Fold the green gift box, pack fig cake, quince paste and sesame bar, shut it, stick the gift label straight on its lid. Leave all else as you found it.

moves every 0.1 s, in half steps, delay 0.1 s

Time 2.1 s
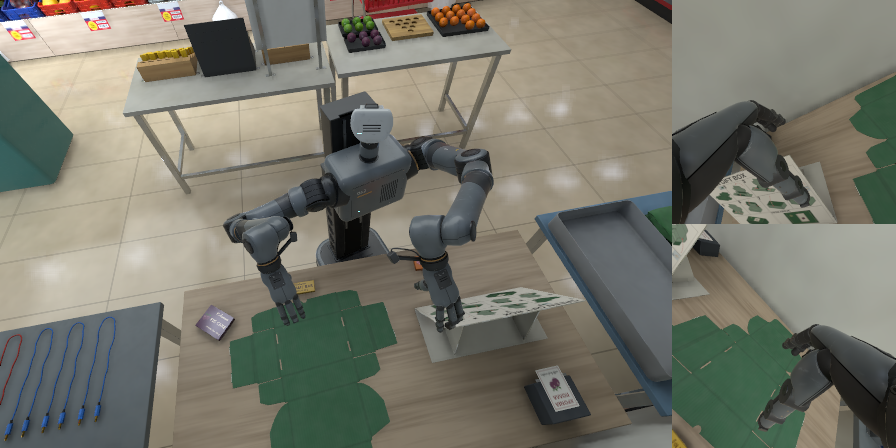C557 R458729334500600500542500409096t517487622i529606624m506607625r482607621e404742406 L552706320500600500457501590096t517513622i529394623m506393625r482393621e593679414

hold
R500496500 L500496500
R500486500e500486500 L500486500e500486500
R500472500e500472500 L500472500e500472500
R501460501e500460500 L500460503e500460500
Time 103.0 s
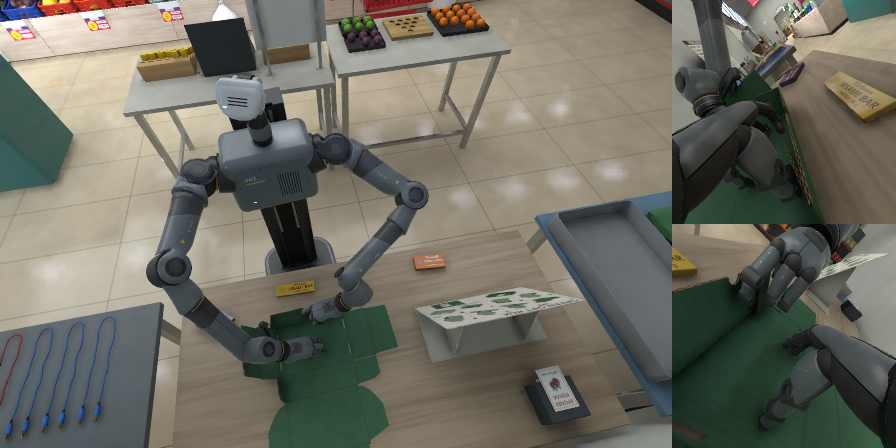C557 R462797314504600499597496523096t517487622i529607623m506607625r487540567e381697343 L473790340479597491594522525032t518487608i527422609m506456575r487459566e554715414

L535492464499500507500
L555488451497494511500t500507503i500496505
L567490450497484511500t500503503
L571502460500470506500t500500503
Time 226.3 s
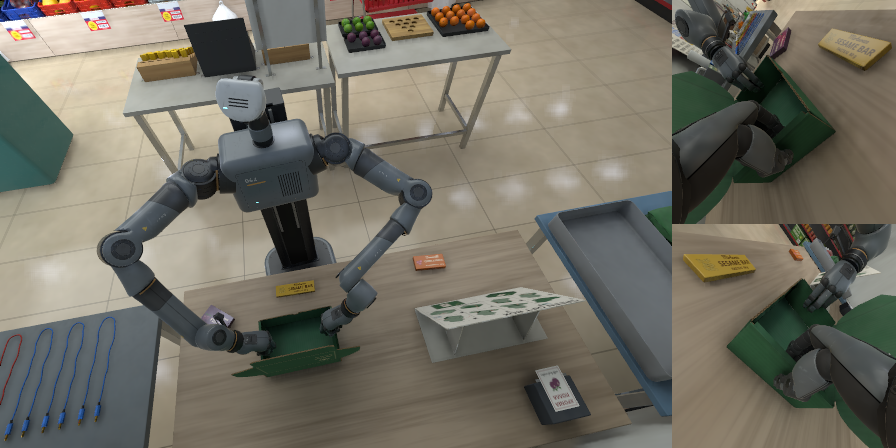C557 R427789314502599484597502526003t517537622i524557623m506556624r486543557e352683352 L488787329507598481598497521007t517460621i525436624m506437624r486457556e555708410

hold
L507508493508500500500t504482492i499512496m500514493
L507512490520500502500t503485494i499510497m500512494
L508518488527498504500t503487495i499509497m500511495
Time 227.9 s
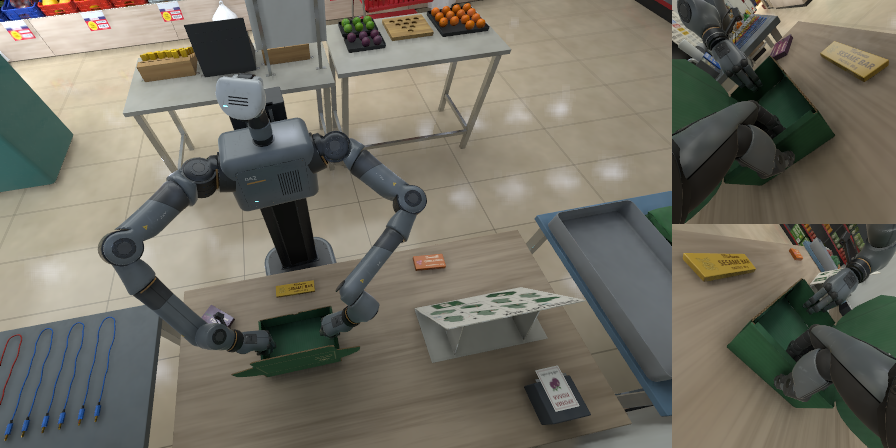C557 R427789314502598483597502526003t517537622i524557623m506556624r486543557e352684352 L487788329504600496598497519007t518463622i525440623m506440623r486457555e550710404

L513536495510496501500t502476489i499509497m500509496
L513532495507494501500t503473487i499511496m500510495
L514526497500494503500t503472487i499512496m500511495
L513520498492496506500
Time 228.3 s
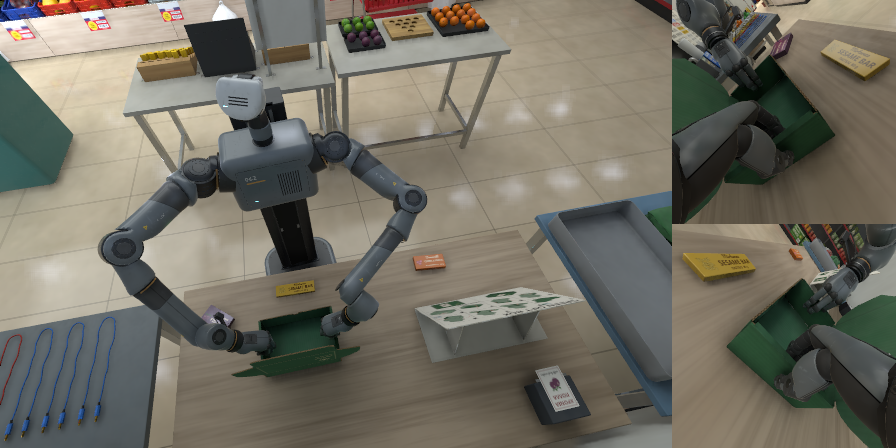C557 R427789314502599483597502526003t517537622i524557623m506556624r486543557e352684352 L487788329505600495598496520005t518462621i525441623m506441622r486457555e551709404

R496528496 L511518500485498507500m500511495
L511516500483498509500
R494526497 L510512498489500514500i499512495m500512494
L511510497493502521500
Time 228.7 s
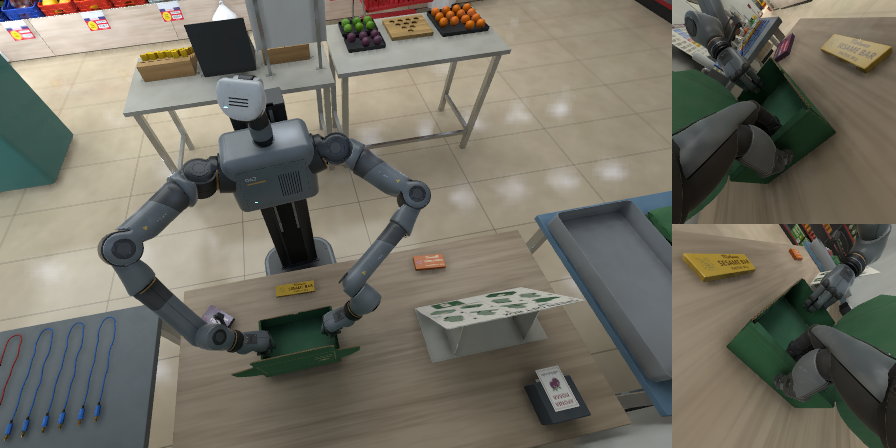C557 R427789314502599483597502526003t517537622i524557623m506556624r486543557e352684352 L488788329500599483598503520003t517460621i525440624m506440623r486456557e554710410

L513510495495502528500
L513508495495504531500
R494524497 L513508495495504534500
L513506495495502534500t504476488m500514492
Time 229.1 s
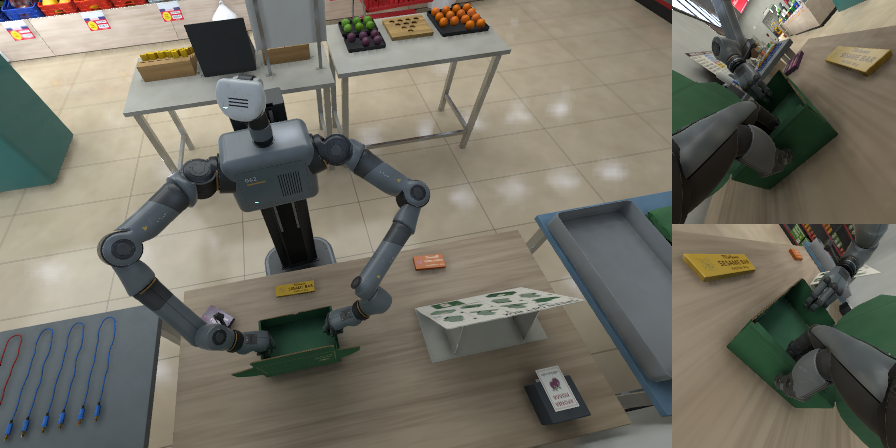C557 R427789314502599483597502526003t517537622i524557623m506556624r486543557e352683352 L488788329480596479596523516003t517459621i525440624m506439624r486456558e555715415

L513504495495502531500
L513504495496502527500e489530512
L510502496498500520500t504478490i499515494m500516492
hold
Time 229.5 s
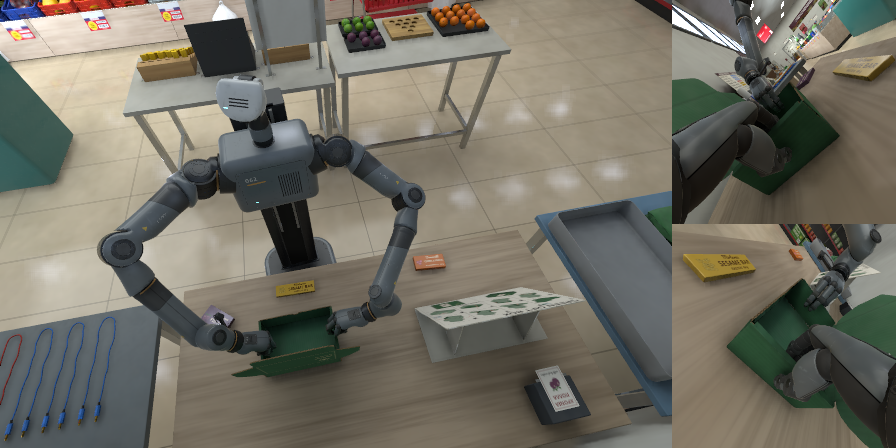C557 R427789314502599484597502526003t517537622i524557623m506556624r486543557e352683352 L489789329461589476590542512003t517457620i525437624m506437624r486457557e553723419

hold
L506498494499500501500
L503498494503498491500t504480490i499517493m500518490
L501500493505496480500
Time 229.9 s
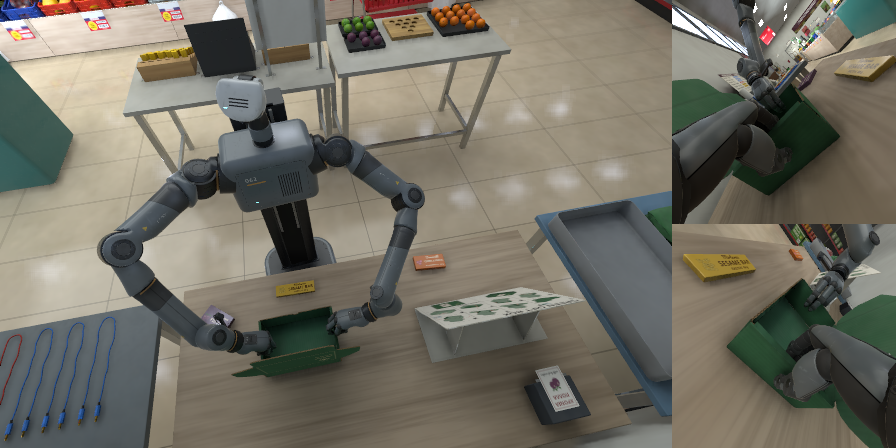C557 R427789314502599484597502526003t517537622i524557623m506556624r486543557e352683352 L489789329462589476590542513003t517457620i525438624m506437625r486457557e553724419

L500502494506496473500
L497502494508494469500
L497506494508494466500
R494524497 L496508493509496467500e501454467
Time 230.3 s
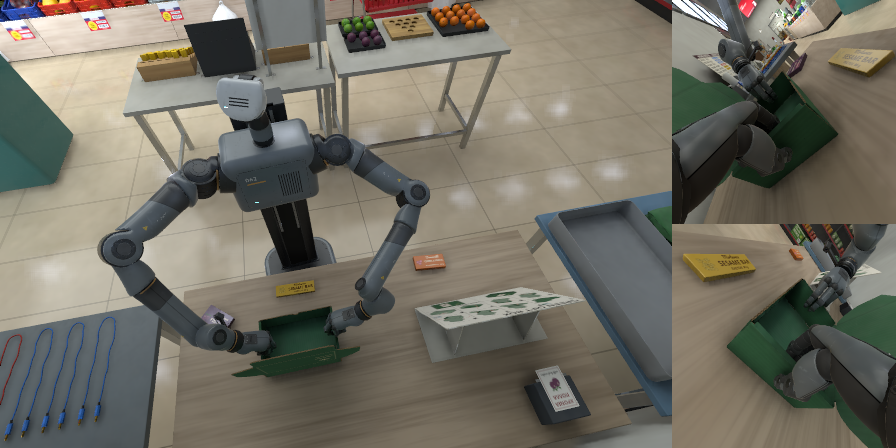C557 R427789314502599483597503526003t517537622i524557623m506556624r486543557e352683352 L489788329482596479596522518003t518457620i525438624m506437625r486458554e555716416

L494510494509496467500t503481491
L494512494509496467500
L497514494509498476500
Lt504479490i499514495
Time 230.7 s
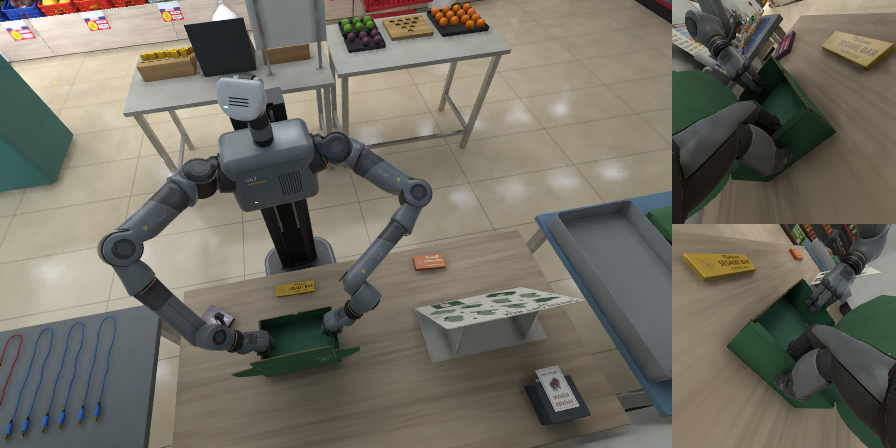C557 R427789314502599483597502526003t517537622i524557623m506556624r486543557e352683352 L488788329504598483598500522003t517459621i525440623m506439623r486457556e555707410

hold
Lt505477489m500515492
L506512497t505479490i499512496m500514493
L506518494511498500500t504483492i499510496m500512494
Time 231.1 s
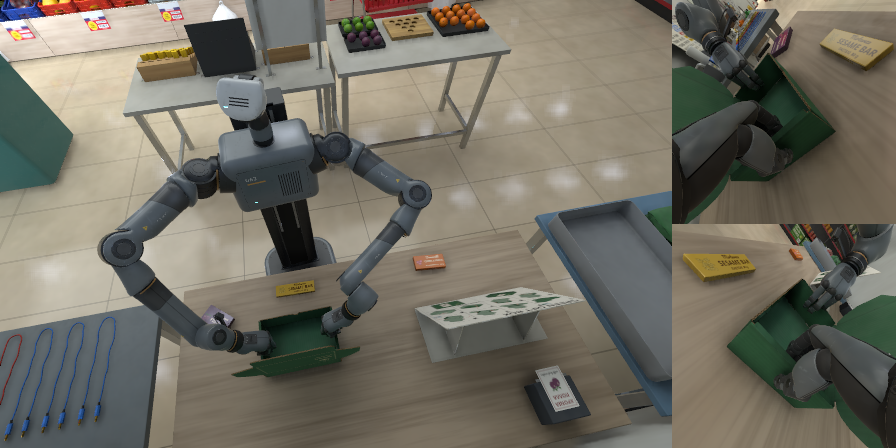C557 R427789314502599483597502526003t517537622i524557623m506556624r486543557e352683352 L488788329506599484598497522003t517459621i525440623m506439623r486457556e554707408

R494524497 L508522491523498502500t503486494i499509497m500511495
L508528491528500505500t503487495i499508497
R496526496 L510534490530500506500t502486494i500506498m500507498
L511538491523498505500t501486495i500505499m500505499
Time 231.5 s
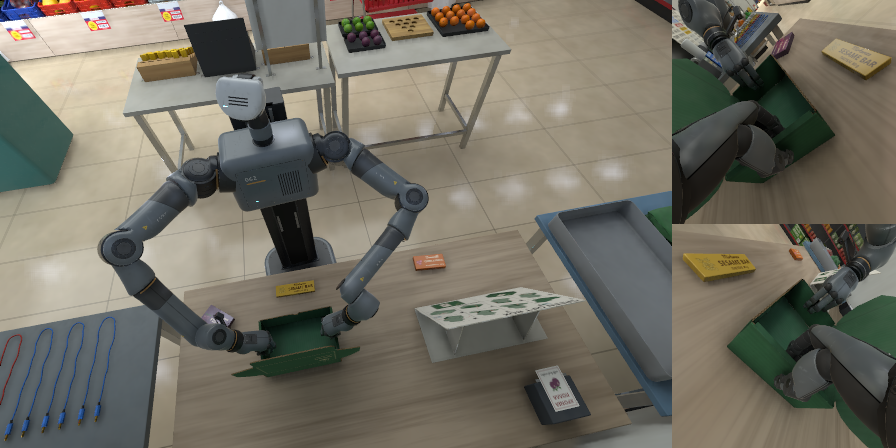C557 R427789314502599483597502526003t517537622i524557623m506556624r486543557e352683352 L488788328504600497598497521004t518462622i525441623m506441622r486457555e551707404

R496528496 L513542493i500504499
Lt502485495i500503499
R496530496 L514542494t502485495
Lt502486495m500503499
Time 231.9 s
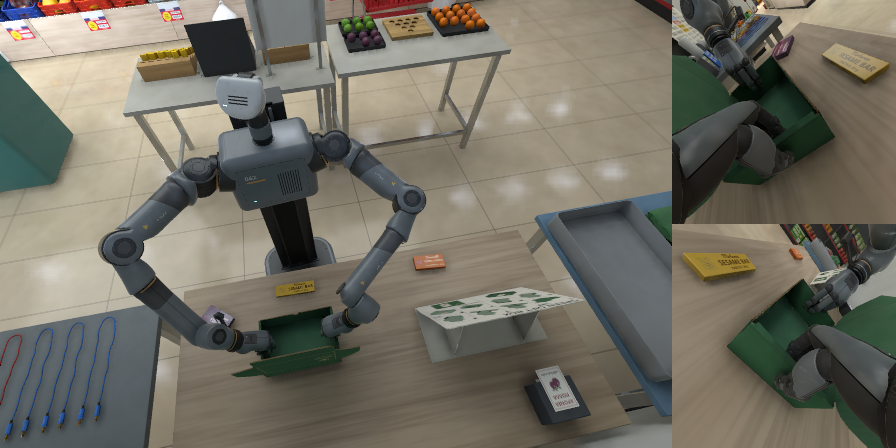C557 R427789314502598483597502526003t517537622i524557623m506556624r486543557e352684352 L487788328504600499598496520005t517463622i525442623m506442623r486457555e550708402

hold
L513542495
hold
hold
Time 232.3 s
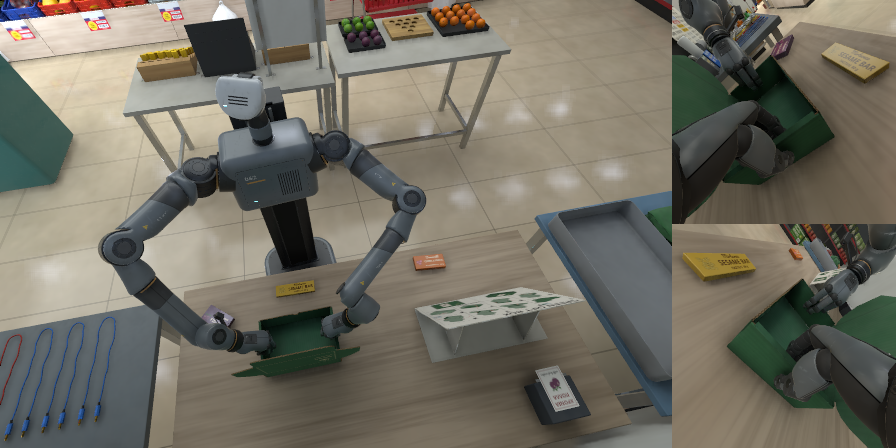C557 R427789314502598483597502526003t517537622i524557623m506556624r486543557e352684352 L487788328504600499598496520005t517463622i525442623m506442623r486457555e550708402

Lt501488496i500502499r500500501
Lt500495499i500501500m500501500
Lt500501500i500499500m500499500r500500501
Lr500500501
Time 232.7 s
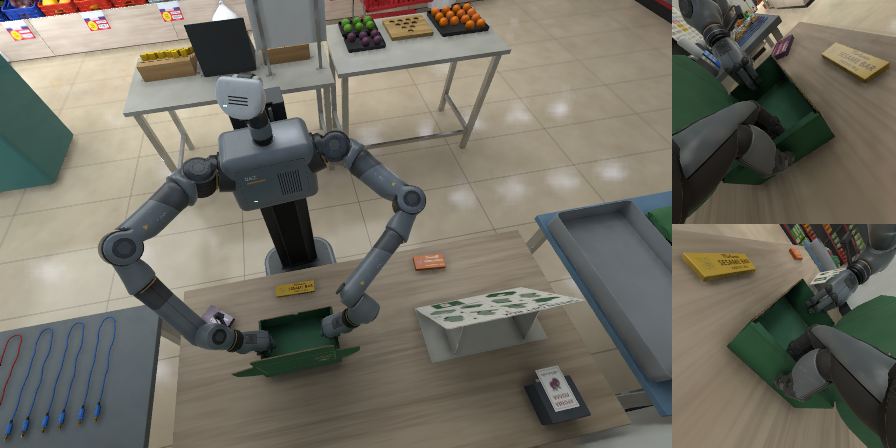C557 R427789314502598483597502526003t517537622i524557623m506556624r486543557e352684352 L487788328504600499598496520006t517464623i525442623m506441623r486457554e550708402

Lt500501499i500498500m500498500r500500501
Lt500500499i500497500m500497500
Lt500501499i500497500m500497500
Li500499500
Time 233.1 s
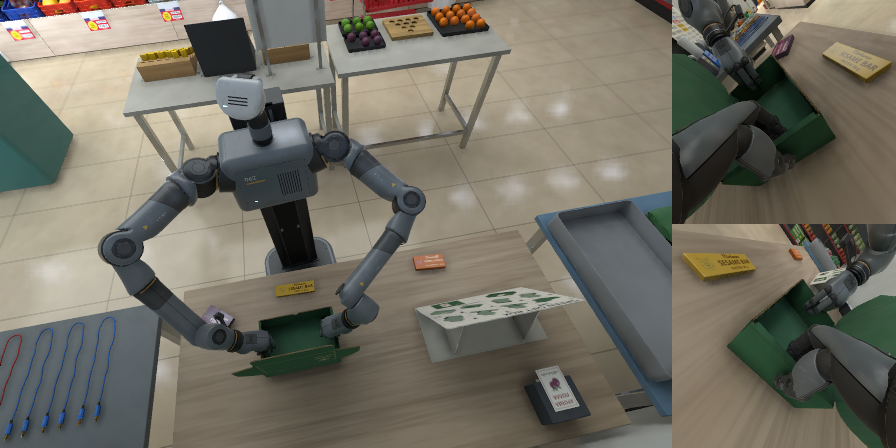C557 R427789314502598483597502526003t517537622i524557623m506556624r486543557e352684352 L487789328504600499598496520012t517468622i525439623m506439623r486458553e549709402

hold
L518532498
L518526498t501499500
L518514495r500499503
L517498494511496503500t500502500i500498500m500498500
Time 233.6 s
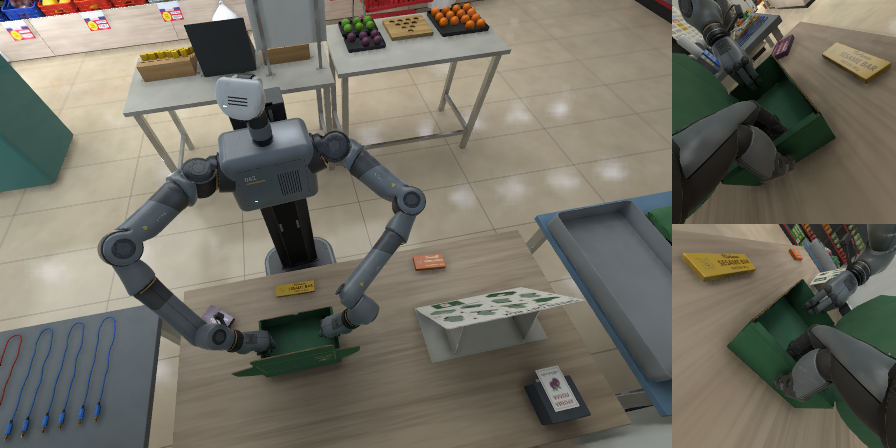C557 R427789314502599483597502526003t517537622i524557623m506556624r486543557e352684352 L487788328504600500598496520014t517468622i525438623m506438623r486457553e550709402

L514472491t500505501i500496501m500496501r500501507
R494528497 L507446490i500495501m500496501r500501506
R494526497 L498424493503482503500t500510501i501491501m500492501r500502508
R493524499 L493418496503460500500t500510501i501489501m500489501r500502506e529448525
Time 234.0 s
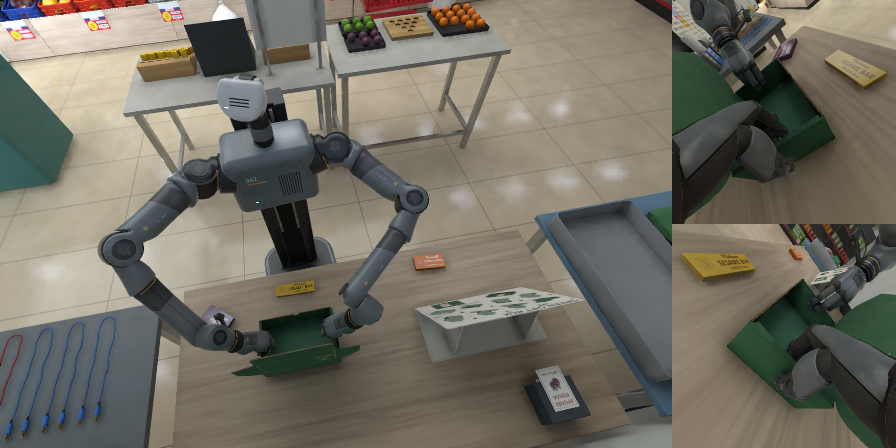C557 R427789313502599483597502526003t517537622i524557623m506556623r486543557e352683352 L489782328504600504598496522022t517472623i525434624m506433624r487458560e551706403

L490416496503450500500i501492501m500492501e527442526
L490418496503450500500i500497500m500497500
R493524499 L488416492501448499500
L488418489501448499500t500501500
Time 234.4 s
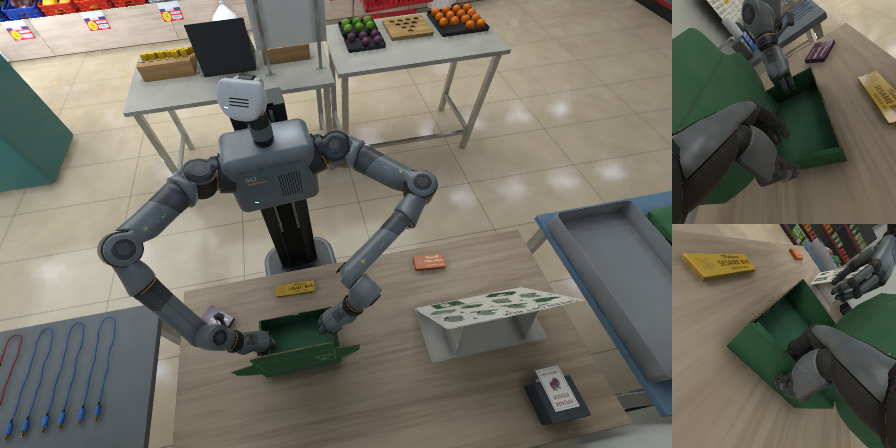C557 R427789314502599484597503526003t517537622i524557623m506556624r486543557e352683352 L488763328502600506585495552041t517481624i526424625m506424625r487460566e557694408

L488420483501448499500
L490420479501448499500
L488420475501448499500
L488422469501448499500
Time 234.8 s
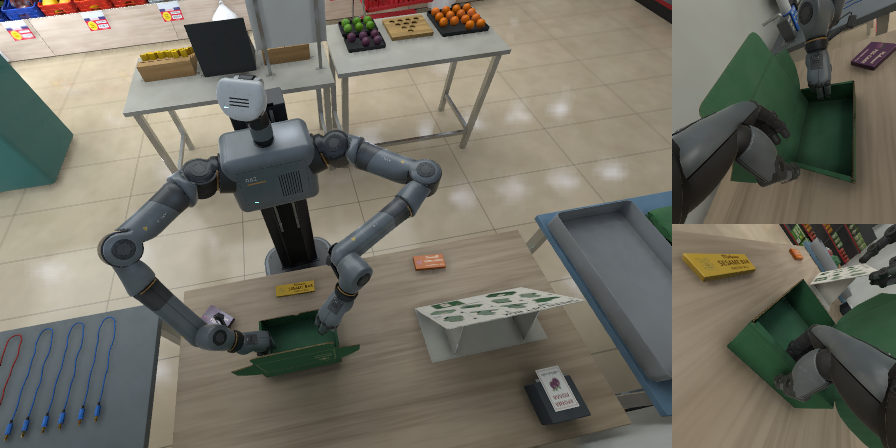C557 R427789314502599483597502526003t517537622i524557623m506556624r486543557e352683352 L486744325501600506558494581042t517482624i526424625m506424625r487460566e558686410

L487422468501448499500e479468469
L486422465501448499500e474464464
R493524499 L488424461503448497500e468464458
R494524497 L489430456503448497500e461464454
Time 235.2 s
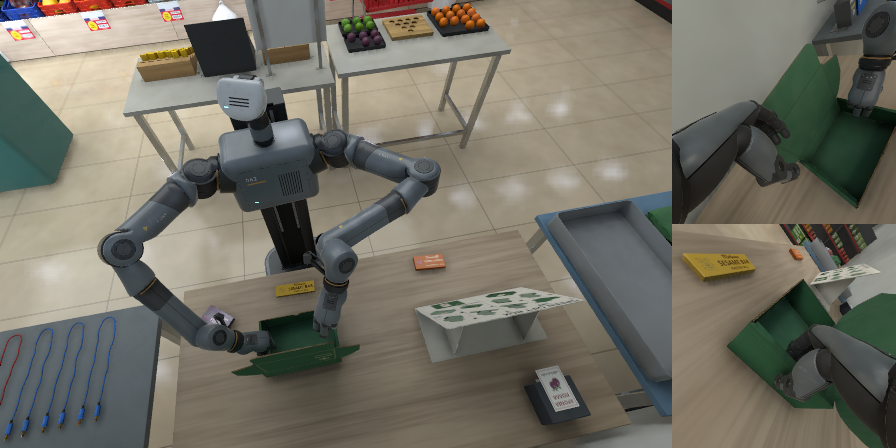C557 R427789313502599483597502526003t517537622i524557623m506556624r486543557e352683352 L483726319500600507523493597042t517482624i526424625m506424625r487460566e554680404

L489438442500448497500
L490454430500450497500
L492482418501466499500
L495510415
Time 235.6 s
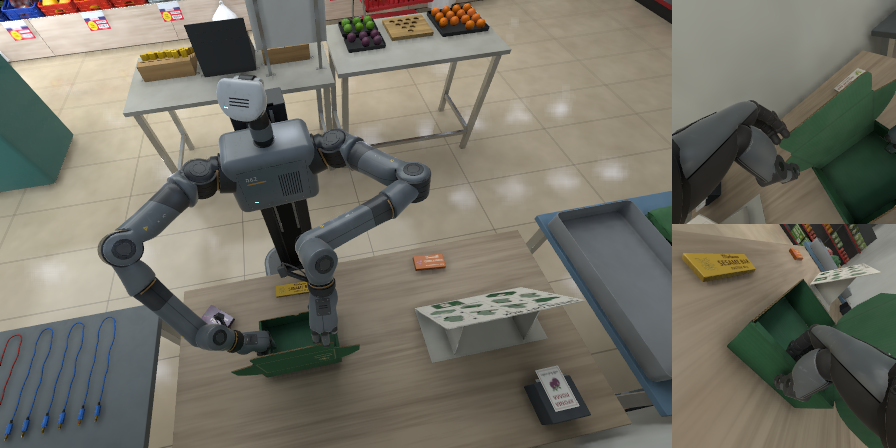C557 R427789313502599483597503526003t517537622i524557623m506556624r486543557e352683352 L481712309498600507484493598042t517482624i526424625m506424625r487460566e544673393

L498544432
L499570458t500498500i500502500m500502500
L499576477t500497500i500501500m500501500
L500566492t500488498i500505499m500505499r500500499e503520500
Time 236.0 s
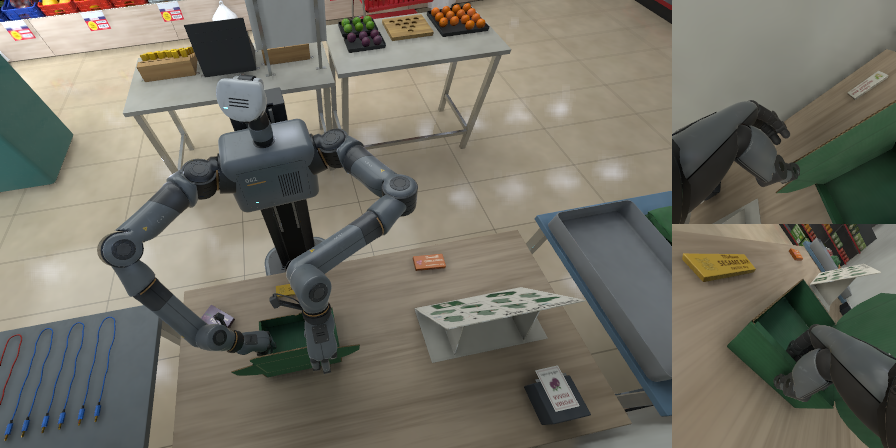C557 R427789313502599484597502526003t517537622i524557623m506556624r486543557e352683352 L480719296498600508478492597041t517482624i526424625m506424625r487460566e536677385

L500548497t500497500i500504500m500504500r500500501e506512503
L500530497t500498500i500504500m500504500r500500501
L498518496500500500500t500495499i500502500m500502499r500500499
Lt501481495i499508498m500508497r500500497
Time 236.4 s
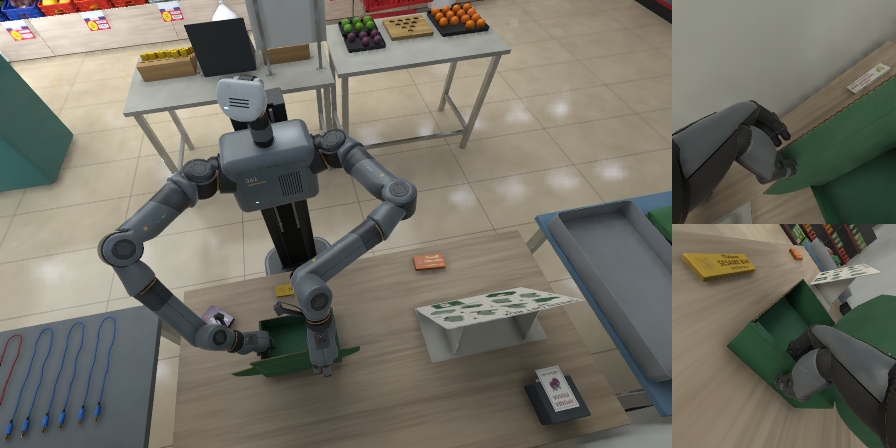C557 R427789313502599484597502526003t517537622i524557623m506556624r486543557e352683352 L480729295498600507478492597031t517476623i526429624m506429624r487460567e536680385

Lt502476493i499511498m500511497
Lt500506502i500499501m500499502r500500502
Lt500512503m500494503r500500503
Lt499511503i500498501m500499502r500500503
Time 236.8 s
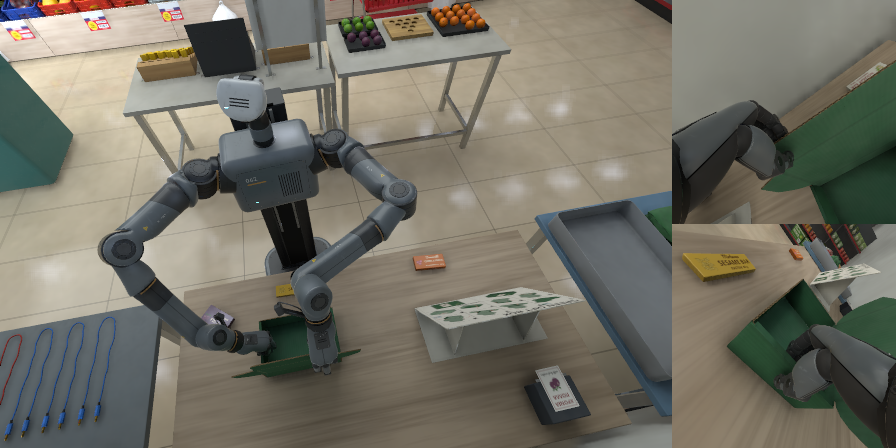C557 R427789313502599483597503526003t517537622i524557623m506556624r486543557e352683352 L480729295498600507479493597011t517464621i525437623m506437622r487459564e536681385

Lt500502500i500504500m500504500
L500508494m500505500
Li500504500m500505500
Li500504500m500505500r500500501
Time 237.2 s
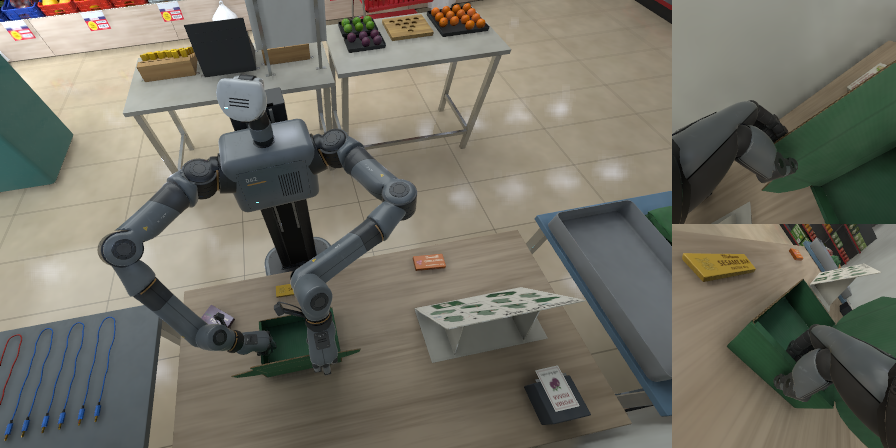C557 R427789313502599483597503526003t517537622i524557623m506556624r486543557e352683352 L480729295498600507478493597022t517474624i525436624m506436624r487459566e536681385

Li500504500m500505500
Li500505500m500505500
Li500505500m500505500
Li500505500m500505500
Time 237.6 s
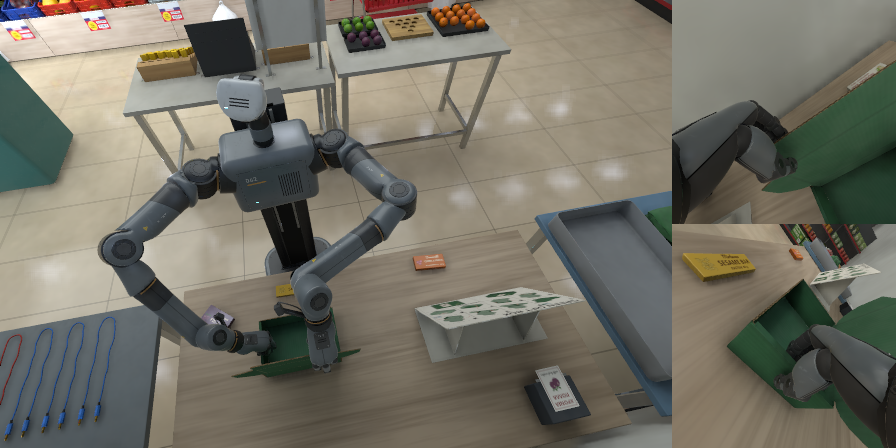C557 R427789313502599483597502526003t517537622i524557623m506556624r486543557e352683352 L480729295498600507478493597016t517474623i525441625m506442625r487460566e536681385

Li500505500m500505500
Lt500499500i500502500m500501500
Lt500490498i500504498m500504497r500500499
Lt502479494i499508496m500509495r500500498
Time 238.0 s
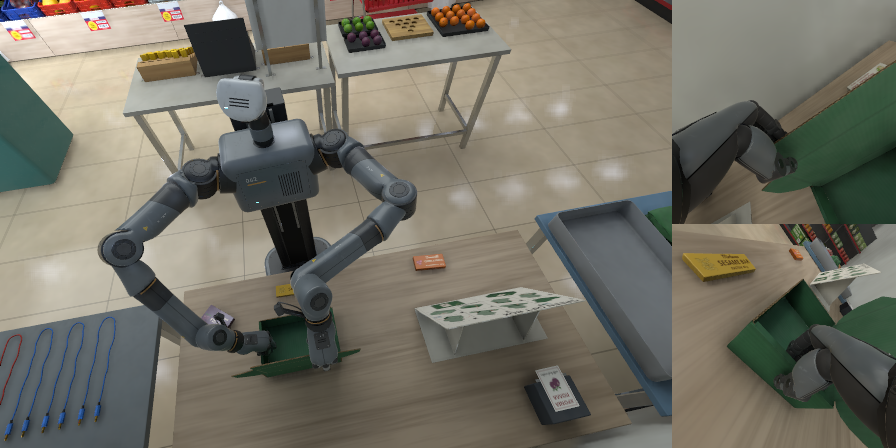C557 R427789313502599483597502526003t517537622i524557623m506556624r486543557e352683352 L480729295498600507478493597010t517473623i524446625m506447625r487460566e536681385

Lt503470488i499513493m500514492r500500497
Lt503476490i499510495m500511494r500500497
Lt503476489m500511493r500500497
L498502496497500500500t504475489i499510495m500512493r500500497
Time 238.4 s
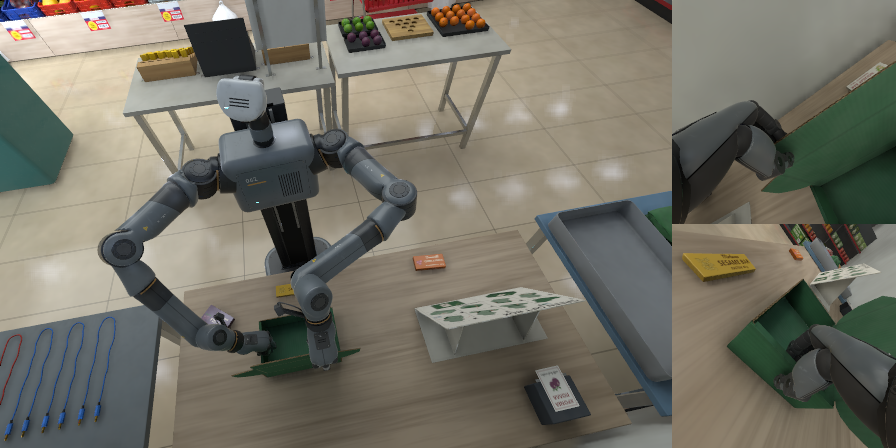C557 R427789313502599483597503526003t517537622i524557623m506556624r486543557e352683352 L480730295498600507479493597000t517464621i524451622m506450623r487459562e536681385

L489492509480500495500t504473488i499513494m500515492r500500497
L482482522460502490500
L486484520450502488500i499514494r500499498
R494522500 L496494510447500489500
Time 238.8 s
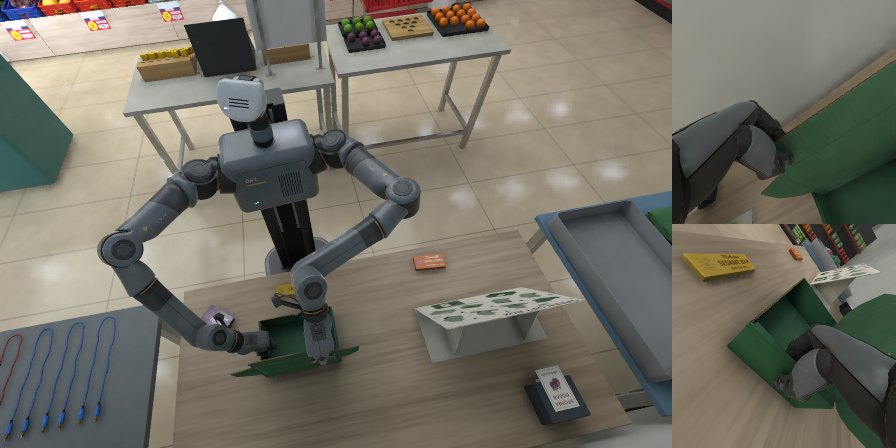C557 R427789313502599484597502526003t517537622i524557623m506556624r486543557e352683352 L478728298502600492480509598000t517464622i524450623m506450624r487459559e540681388

L500502506445500489500
L500506508442500489500m500515490r500499499e517536514
L499510513437500487500
L498514514437500487500
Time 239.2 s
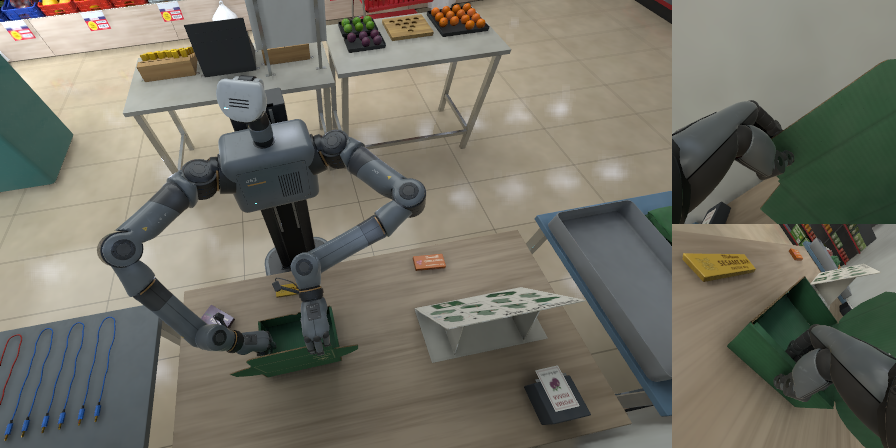C557 R427789313502599484597502526003t517537622i524557623m506556624r486543557e352683352 L477727300510587452483549585000t517464622i524450624m506450624r487458557e545688392

R496524499 L497518511436498486500e493552499
L497520506436498486500e483552492
L497524503435500485500e476552488
L500526503436500486500e468550484
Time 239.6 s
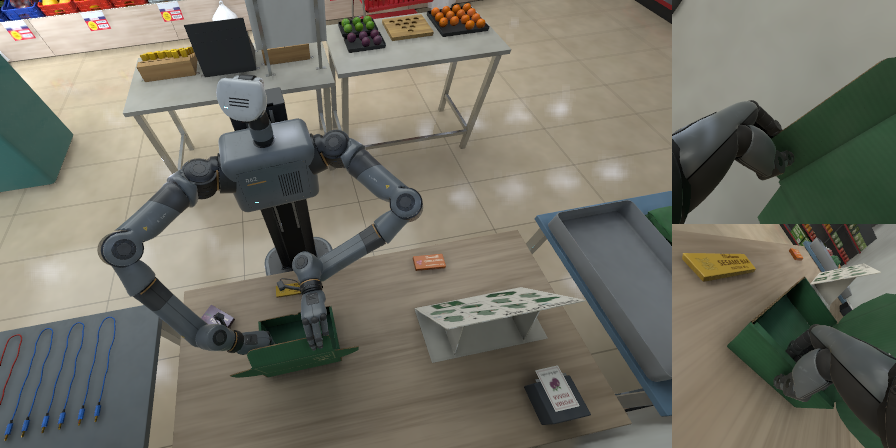C557 R427789313502599483597502526003t517537622i524557623m506556624r486543557e352683352 L476728303517556419488583554000t517464622i524450624m506450624r486458557e544699393

L500528500445500489500e464546482
L500528497457500490500
L500526494476500493500
L500528492
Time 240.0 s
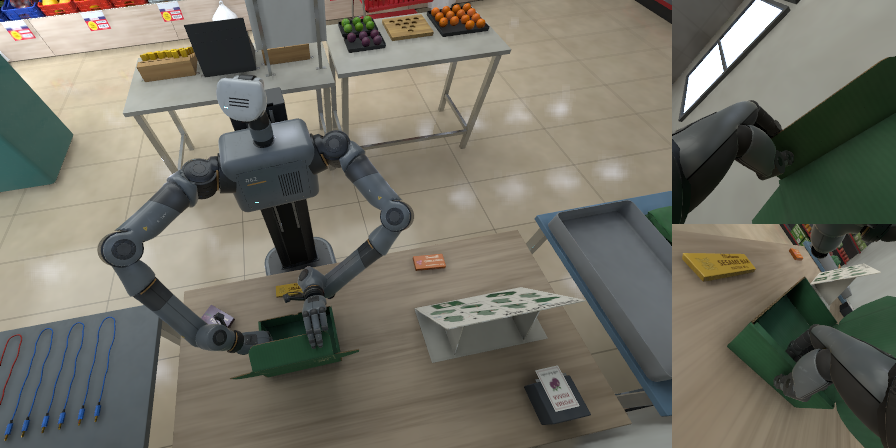C557 R427789313502599483597503526003t517537622i524557623m506556624r486543557e352683352 L476731305520518404496598518000t517464621i524450624m506450624r486458557e538708390

L500532489499498499500t504475489i499516492m500517489
R493524499 L497536486
L493540485
L494540483
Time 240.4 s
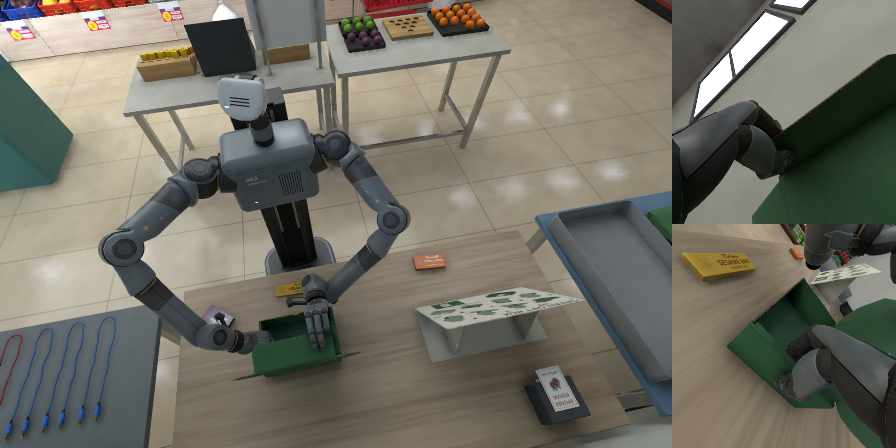C557 R427789313502599483597503526003t517537622i524557623m506556624r486543557e352683352 L477735304520513403497599512000t517462621i524449624m506449624r486458557e536712390

L494542483
R493524499 L493542487e483514495
L495542487
L495544485t504472487i499515493m500516491
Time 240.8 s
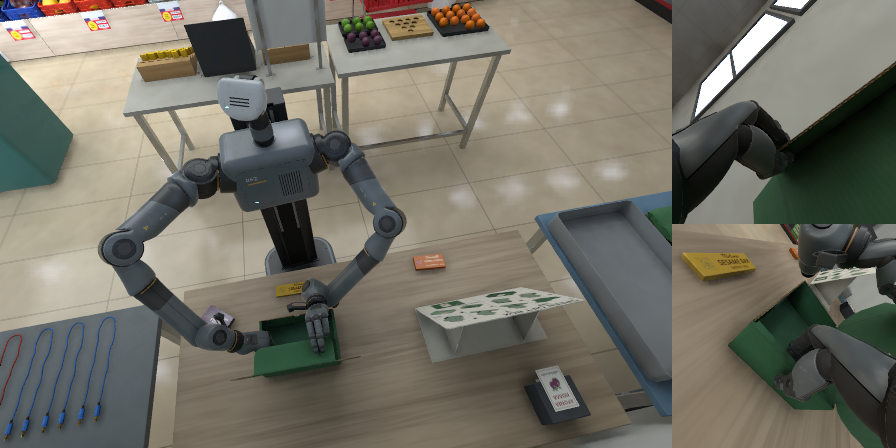C557 R427789313502599483597503526003t517537622i524557623m506556624r486543557e352683352 L477741303520511403497599511000t516464622i524450624m506449624r486458557e533715389

L497540486
R494526497
hold
R496526499
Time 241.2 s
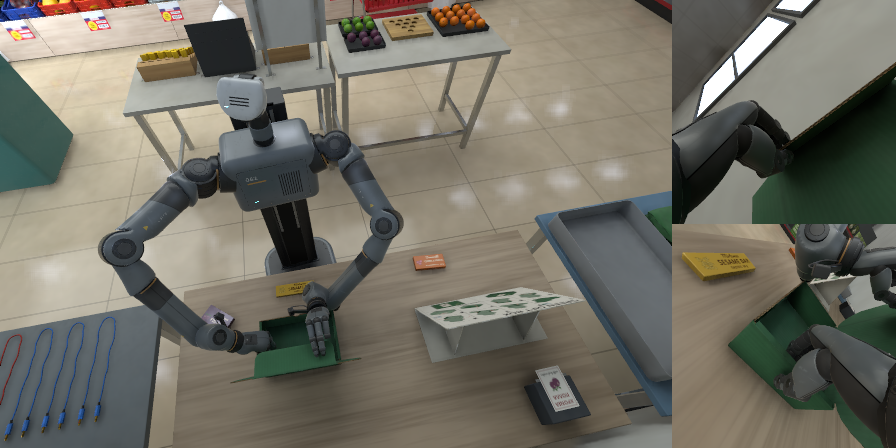C557 R427789313502599483597503526003t517537622i524557623m506556624r486543557e352683352 L477743302520509403497600509000t517461621i524445625m506445626r486458557e532716389

Rt503523490i499490496m500489494 Lt503481492i499515494m500516492
Rt501508497i500497499m500496498 L496522493t501493498i500505499m500506498
Rt500499500i500501500m500501500 L496516493t500501500i500499500m500499500
Rt500499500i500501500 L494508494t500502500
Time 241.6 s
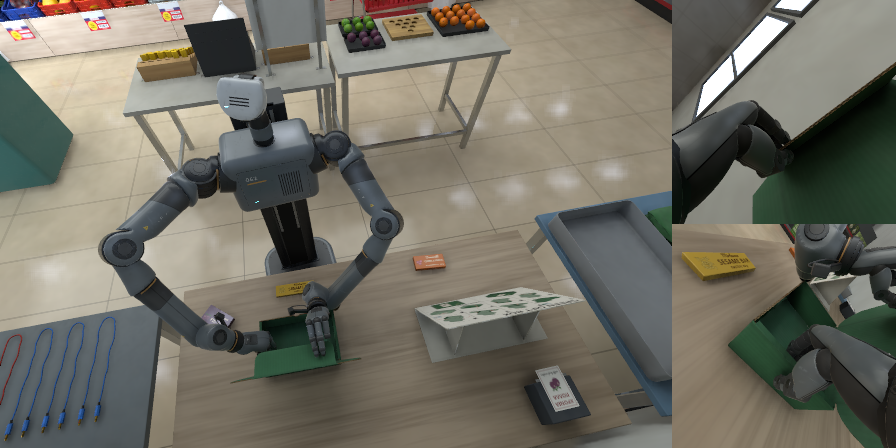C557 R427790313502599483597503526004t517536622i525558623m506556623r486543556e352684352 L477743302520511403497599510002t517461622i524443626m506442627r486458557e532716389

Rt500499500i500502500m500502500 L494498500t500503500i500501499m500501499
Rt500499499i500503500m500503500 L495494509t500503500i500501499m500500499
Rt500495500i501507501m500508501 L496496516t500506500i501494499m500495498r500501501
Rt500494500i501507501m500508501r500498507 L495496531t500512501i501488498m500487498r500501505
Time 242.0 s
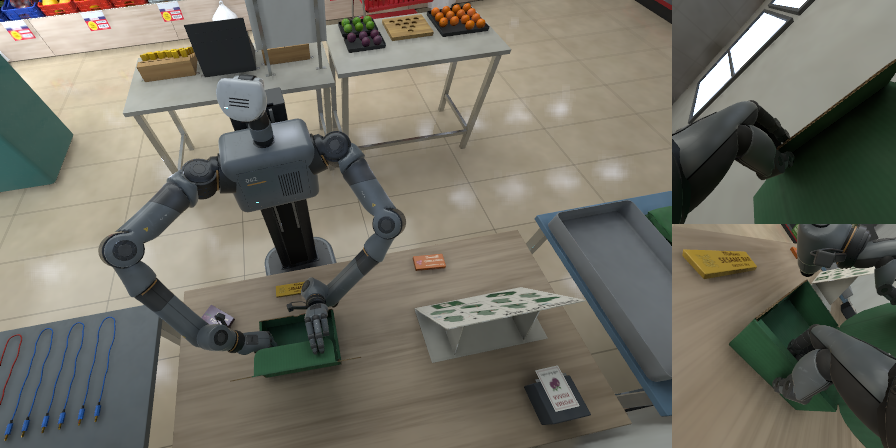C557 R427790313501598483596503526010t517533622i525561623m506559623r486543555e352684352 L476742304520513403497599513008t517465622i525440626m506440627r486458557e533715389

Rt500495501 L498492548t500516502i502482498m500483497r500502506e520490511
R493512499i500501501r500498513 L506488569t500512502i501486498m500486497r500501506e532488519
R493508499r500500511 L513486579504500498500t500503501i500496499m500497499r500501505e546500541
R494498500r500500511 L528490560520504500500t500505500i500499500m500500501e564484555
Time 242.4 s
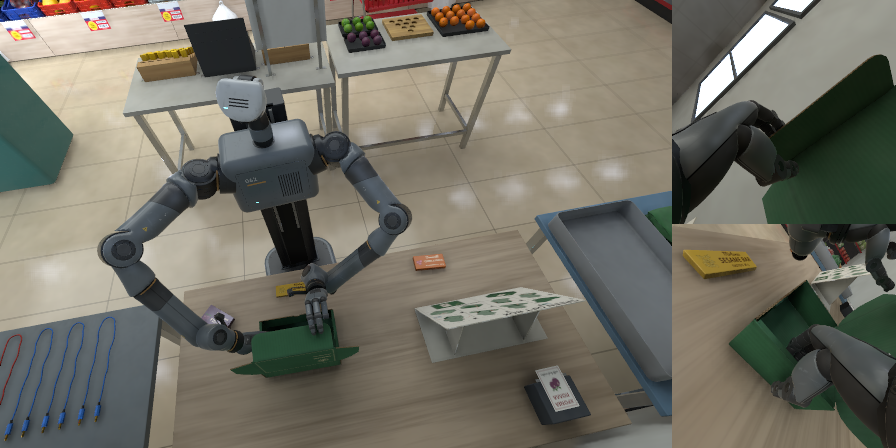C557 R427790313502598482597503526023t517527623i525567624m506566624r487540560e352684352 L476740317519514403497599514042t517480624i526422624m506422623r487460564e538713392

R497486500t500499500i500502500m500502500r500500510 L542492537537510499500t500509500i500496501m500496501r500500502e572448558
R500462500r500501509 L546492527545512499500t500515500i501490501m500488500e572424561
R499438501503504500500t500497500i500503500m500503500r500500502 L543490527547512500500t500515500i501488501m500486500
R492432512506518497500t500492500i501507500m500508500r500500496 L542492532547514500500m500491500
